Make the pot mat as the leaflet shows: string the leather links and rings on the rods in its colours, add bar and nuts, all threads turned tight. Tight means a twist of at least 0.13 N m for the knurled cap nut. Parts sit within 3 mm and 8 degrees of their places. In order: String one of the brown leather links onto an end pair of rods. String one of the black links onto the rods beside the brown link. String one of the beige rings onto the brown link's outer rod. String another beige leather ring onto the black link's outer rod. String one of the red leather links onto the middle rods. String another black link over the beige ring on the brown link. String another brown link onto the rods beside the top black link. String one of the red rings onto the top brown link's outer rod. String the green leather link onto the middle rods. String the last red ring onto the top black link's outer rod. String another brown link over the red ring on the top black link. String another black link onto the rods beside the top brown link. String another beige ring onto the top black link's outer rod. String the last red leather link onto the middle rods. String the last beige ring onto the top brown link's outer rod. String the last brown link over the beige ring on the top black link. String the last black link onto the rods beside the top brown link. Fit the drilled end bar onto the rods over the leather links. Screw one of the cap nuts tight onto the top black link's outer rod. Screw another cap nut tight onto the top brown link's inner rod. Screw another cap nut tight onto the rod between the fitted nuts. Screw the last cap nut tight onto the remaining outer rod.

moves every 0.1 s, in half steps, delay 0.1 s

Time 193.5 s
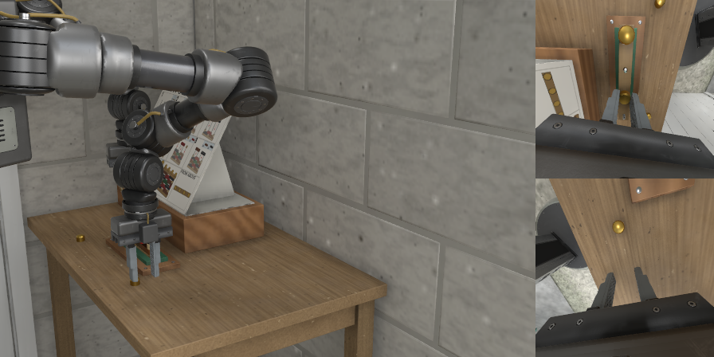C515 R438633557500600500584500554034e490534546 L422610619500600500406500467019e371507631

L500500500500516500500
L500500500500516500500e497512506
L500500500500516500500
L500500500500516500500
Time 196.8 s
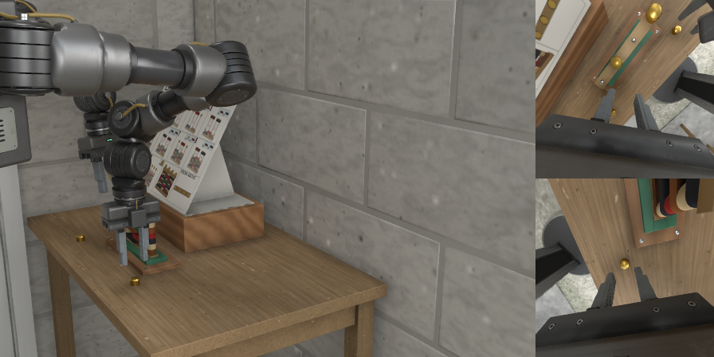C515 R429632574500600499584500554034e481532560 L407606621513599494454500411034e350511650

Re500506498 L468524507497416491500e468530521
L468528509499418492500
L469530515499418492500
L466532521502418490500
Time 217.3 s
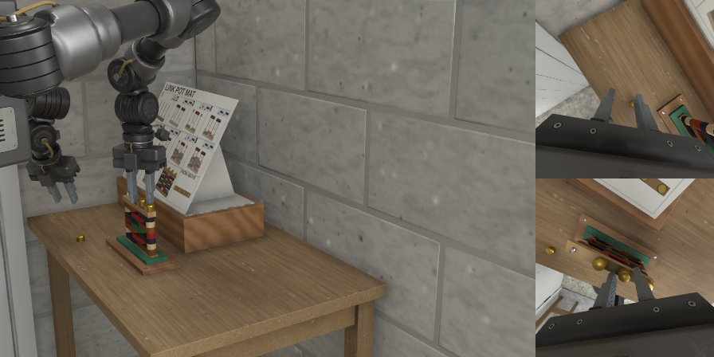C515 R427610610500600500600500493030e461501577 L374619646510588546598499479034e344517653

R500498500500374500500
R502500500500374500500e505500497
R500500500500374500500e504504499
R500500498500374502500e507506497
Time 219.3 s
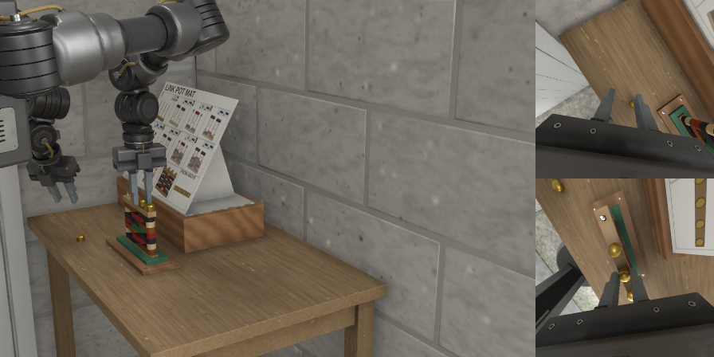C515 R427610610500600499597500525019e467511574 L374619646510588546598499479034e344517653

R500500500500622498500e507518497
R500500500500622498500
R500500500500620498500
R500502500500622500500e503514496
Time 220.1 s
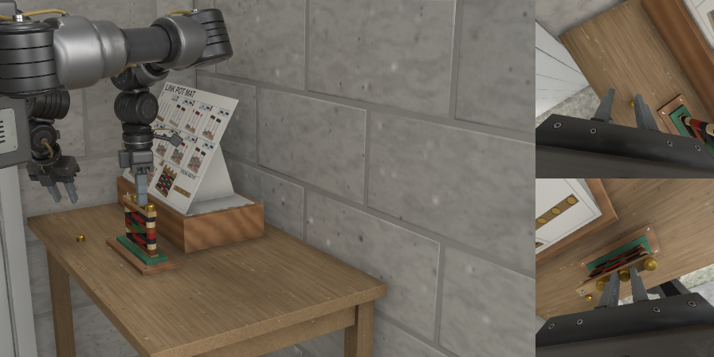C515 R427610610500600500522500402019e469517573 L374619646511588546598499479034e344517653

R500502500500616500500
R500502498500592500500e500504500 Le500502500
R500502498500562500500e498488502
R500502500500548500500
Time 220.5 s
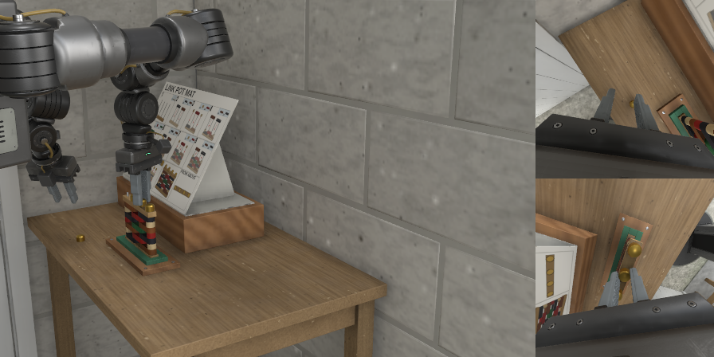C515 R428610610500600500449500414019e469516573 L374619646510588546598499479034e344517653

R500502498500544500500
R500502500500544500500
R500502500498544500500
R500502500500544500500
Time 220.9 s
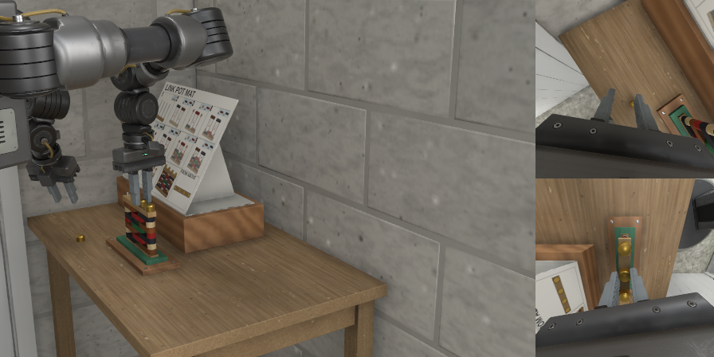C515 R428610610500600500425500434019e469517573 L374619646510588546598499479034e344517653

R498500498500544500500e498500500
R500500498500544500500e498486502
R500502500500544500500
R500502500500534500500e498494502
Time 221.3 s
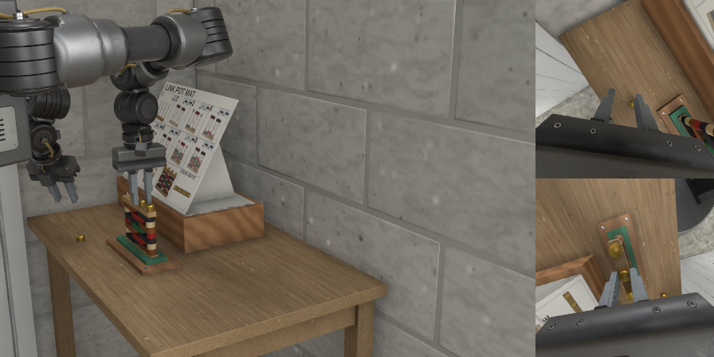C515 R428610610500600500408500460020e468516573 L374620646510588546598499479034e344517653

R500500500500486500500e502498500
hold
hold
hold
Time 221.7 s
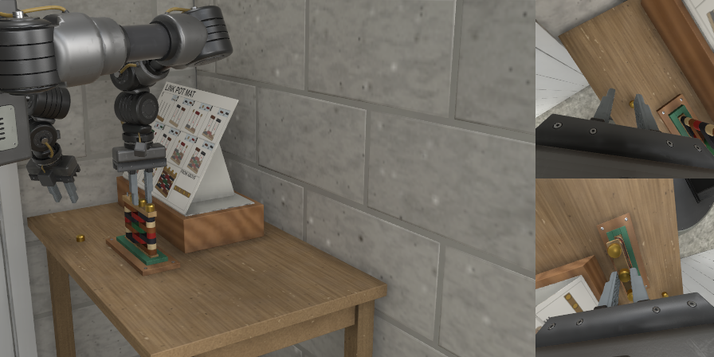C515 R428610610500600500411500455020e468516573 L374619646510588546598499479034e344517653

hold
R500500500500526500500 L511500494
R500500500500552500500 L523508486
R500500500500558500500 L537534476
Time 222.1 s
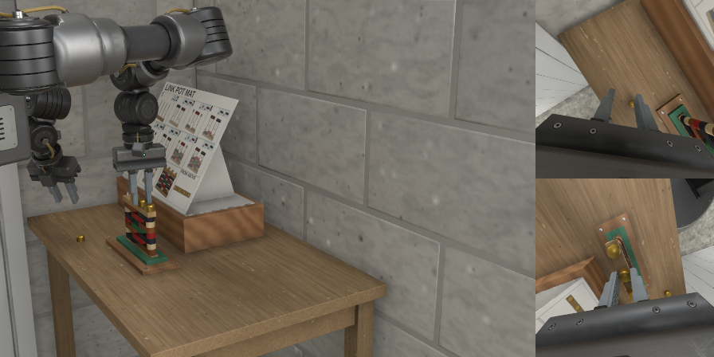C515 R427610610500600500405500470020e469517573 L376620644511588546598499479034e346518652

R500500498500546500510e500500500 L544558471
R500500500500526500500 L534560477
L516546491
L502524498
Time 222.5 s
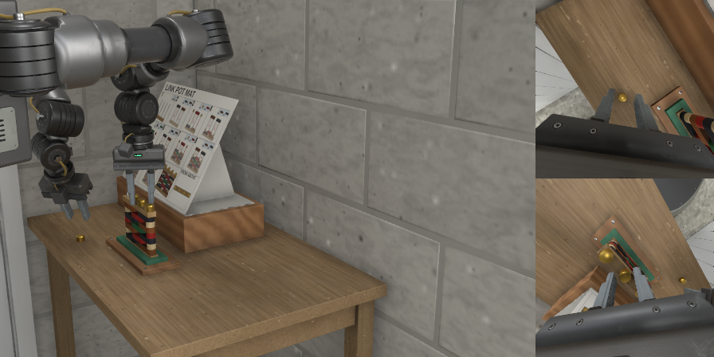C515 R428610610500600500400500491030e469517573 L382631640510588546598500479034e352528648

R498496500
R499482496
R499466492500496500500e503458496
R498454477500472500500e506436491
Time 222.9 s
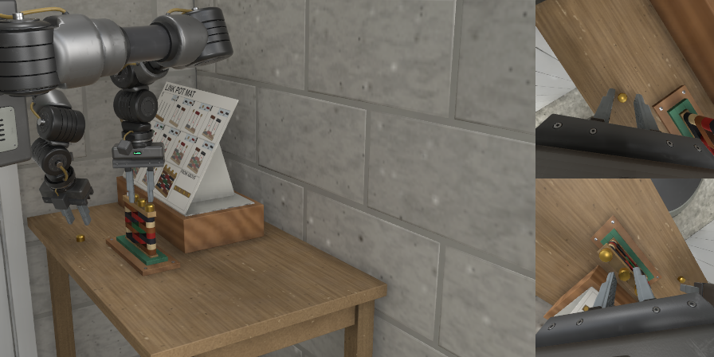C515 R427607609500600500400500490030e469513573 L382632640510588546598499479034e352529648

R493454460500446500478e509436485
R491468446500428500500e516460480
R494486442500420500500e518476481
R496498442498418500500e513486486
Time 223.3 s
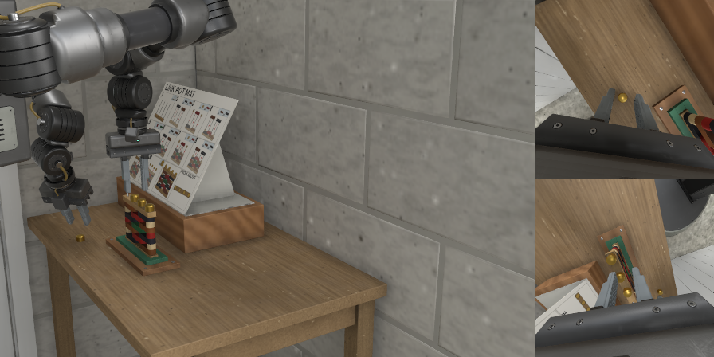C515 R426600600500600501415501447012e471504570 L382632640511588546598499479034e352529648

R493502444498418500500e512492488
R491502448498418500500e508494491
R490502450500418500500e508494491
R492502450500418500500e508494491
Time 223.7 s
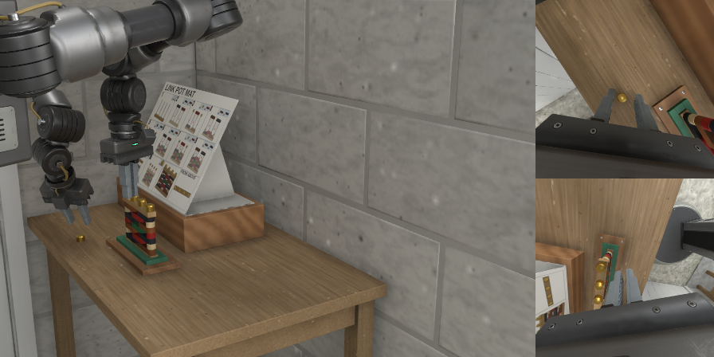C515 R425601589500600500458501409007e473502567 L382632640510588546598499479034e352529648

R495502448498418502500e508496491
R495504446498416500500
R493506444500418500500
R491512444500422500500
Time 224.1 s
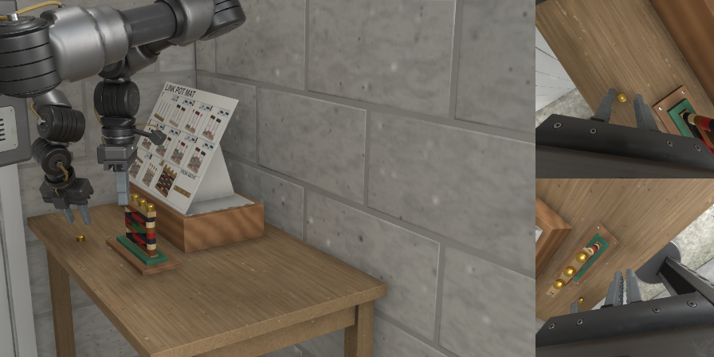C515 R424602578500600500515500401007e475502566 L382632640510588546598499479034e352529648

R493518448500430500500
R494524464500446500500
R497524481500466500500
R499516494498484500500
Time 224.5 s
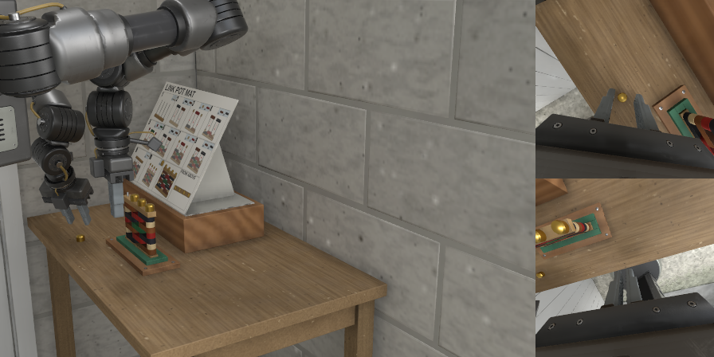C515 R423606570500600500552500415007e476508566 L382632640510588546598499479034e352529648

hold
R500500500500500500500
hold
hold
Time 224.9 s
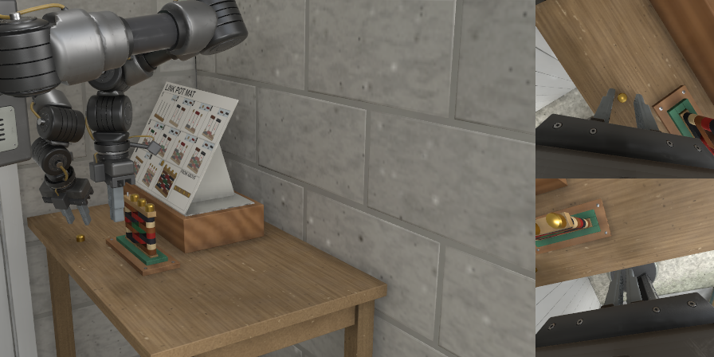C515 R423607570500600500554500416007e476509566 L382632640511588546598499479034e352529648

L500516500
L500532500
L498542500
L500540500
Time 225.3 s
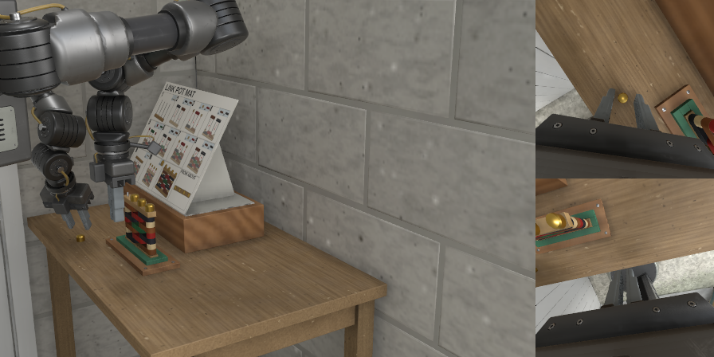C515 R423607570500600500554500416007e476509566 L382637640510588546598500479034e352533647

L500532500e486538502
L498520500e483532503
L498508500e489518502
Le498504500
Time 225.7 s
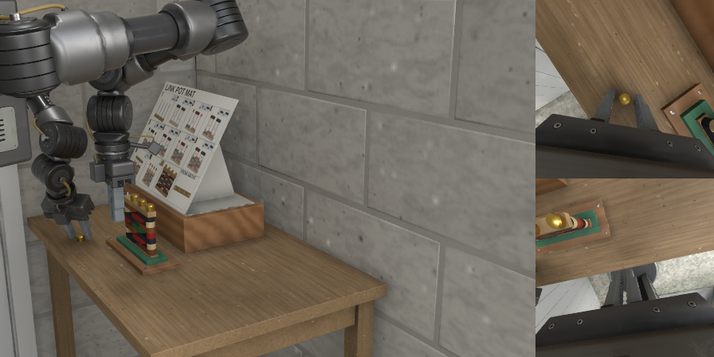C515 R423607570500600500554500416007e476509566 L382642640510588546598500479034e350539647

hold
L500500498500500500475
L500500500
hold
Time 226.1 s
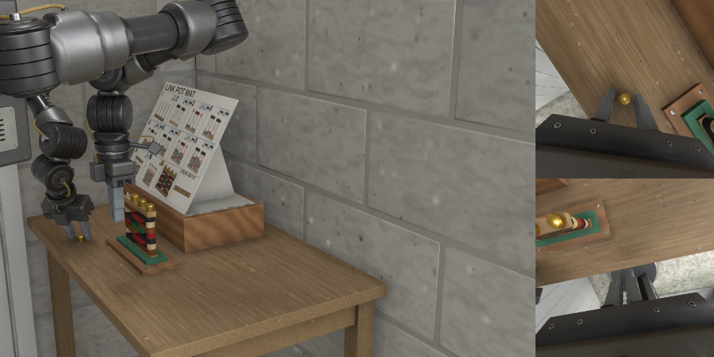C515 R423607570500600500554500416007e476509566 L382642640510588546598500479031e350539647

hold
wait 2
L500496500
L502484498500502500500
L505466497500506500500
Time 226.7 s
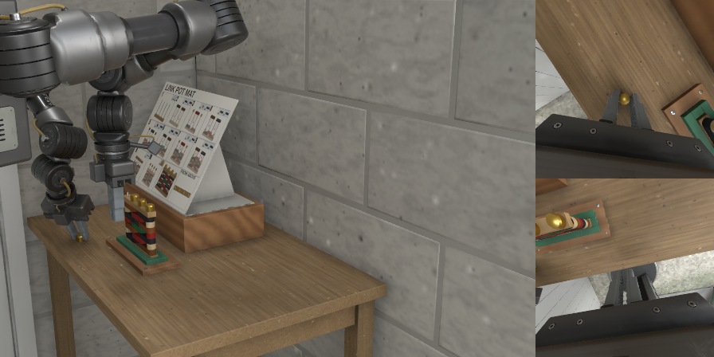C515 R423607570500600500554500416007e476509566 L382641640510588546598500479020e350538648

L515442494500516500500
L528426491502526500500
L545424487502534500500
L552432482500538500500
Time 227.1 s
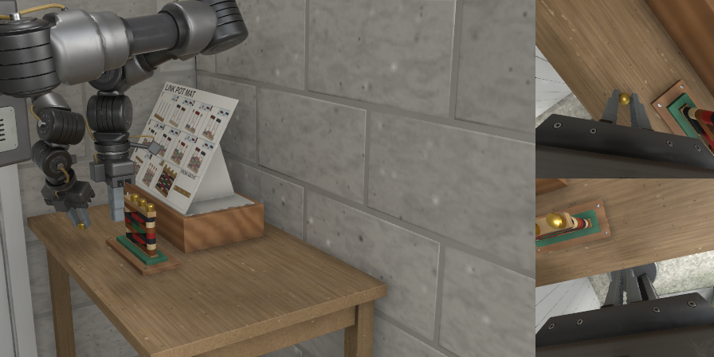C515 R423607570500600500554500416007e476509566 L386629639517588544594500466020e351528649

L551436484500538500500
L547436486500540500500
L547440486500540500500
L552444482500538500500
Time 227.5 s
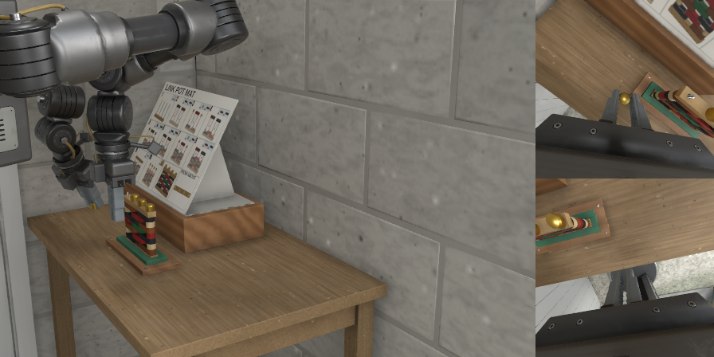C515 R423607570500600500554500416007e476509566 L396616636528588538581500441020e349517651

L560448480498538500500e496458501
L565452479498538500500e500462498
L567460479500534500500
L560474480500526500500
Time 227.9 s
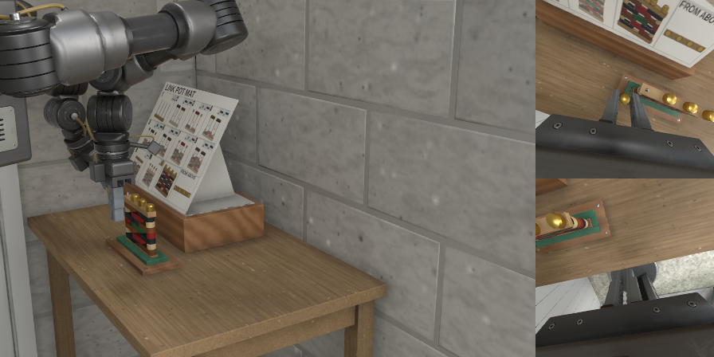C515 R423607570500600500554500416007e476509566 L408606632536588529563500422020e349510650

L543494485500516500500
L521510494500508500500
L509512497
hold
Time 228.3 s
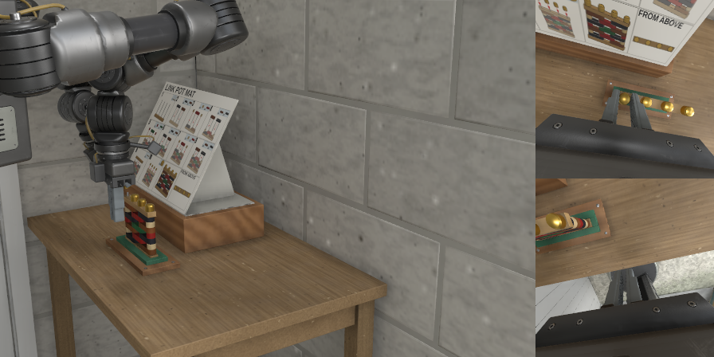C515 R423607570500600500554500416007e476509566 L416605630539588526554500416020e352511649

hold
hold
L498504498
L498510500
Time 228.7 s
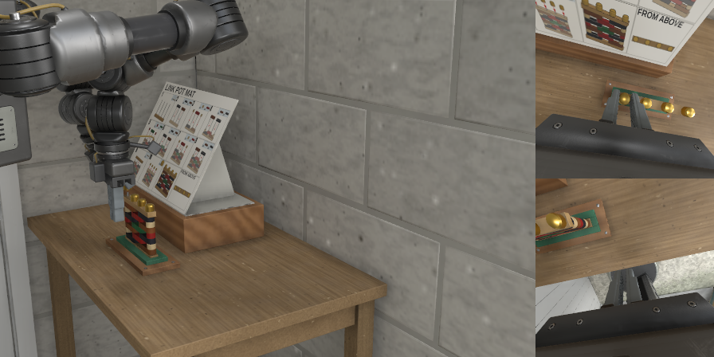C515 R423607570500600500554500416007e476509566 L416606630539588526554500416020e352511649

L498516500
L500520500
L500516500
L500506500
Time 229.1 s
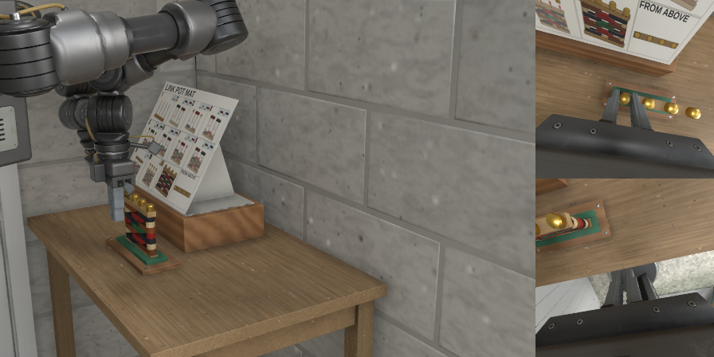C515 R423607570500600500554500416007e476509566 L416609630539588526554500416020e352514649

L498500500500502500500
hold
hold
hold
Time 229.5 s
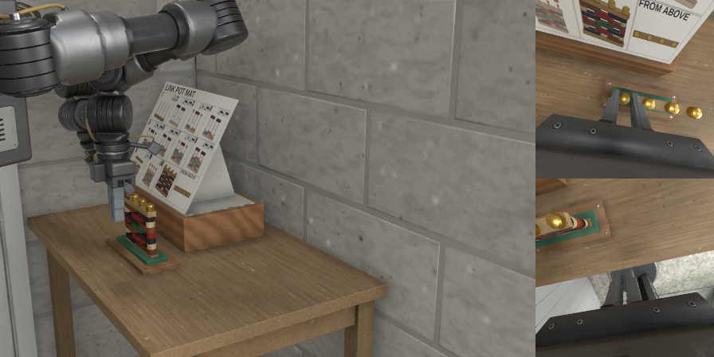C515 R423607570500600500554500416007e476509566 L416609630540588525554500416020e352514649

L500502500498500500511
hold
hold
L500500500
L500498500495474505500
